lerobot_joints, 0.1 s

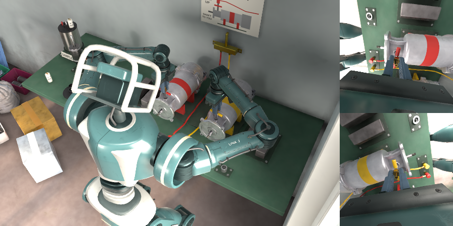R joints 88 37 -80 104 91 -99 -19, 446 -136 216, 1 1 -100, -100 8 -1, 15. L joints 89 38 -80 106 92 -99 -26, 432 135 214, -1 1 -100, 100 -8 -1, 15. Torso joints 383. Base. Camera -449 -602 1328, 52 42 -75, 58 -81 -6
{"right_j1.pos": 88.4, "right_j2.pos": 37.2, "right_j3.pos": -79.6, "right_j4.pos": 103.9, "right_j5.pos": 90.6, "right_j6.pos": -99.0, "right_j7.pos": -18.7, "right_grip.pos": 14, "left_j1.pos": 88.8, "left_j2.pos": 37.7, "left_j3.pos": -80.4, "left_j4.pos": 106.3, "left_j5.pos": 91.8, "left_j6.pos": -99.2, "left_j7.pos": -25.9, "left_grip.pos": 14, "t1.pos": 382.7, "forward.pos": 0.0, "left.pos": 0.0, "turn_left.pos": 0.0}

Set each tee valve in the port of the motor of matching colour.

{"right_j1.pos": 88.0, "right_j2.pos": 36.9, "right_j3.pos": -79.4, "right_j4.pos": 103.5, "right_j5.pos": 90.4, "right_j6.pos": -99.4, "right_j7.pos": 8.3, "right_grip.pos": 0, "left_j1.pos": 87.8, "left_j2.pos": 37.8, "left_j3.pos": -79.6, "left_j4.pos": 106.2, "left_j5.pos": 91.5, "left_j6.pos": -99.4, "left_j7.pos": -53.7, "left_grip.pos": 0, "t1.pos": 384.1, "forward.pos": -0.1, "left.pos": 0.1, "turn_left.pos": 0.0}
